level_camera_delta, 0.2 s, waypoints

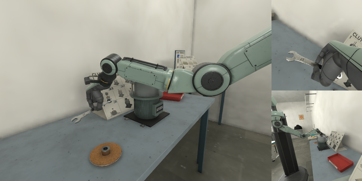R -213 235 589, -9 100 3, -68 -9 73, 4, tips 22 38 129, 25 68 131, 8 54 76, -13 51 68. Base. Camera 337, -1 24 97, 100 4 0

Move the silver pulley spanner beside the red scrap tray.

R501481499500500500496t501506498i500496498m500500500r500500500 B500500500
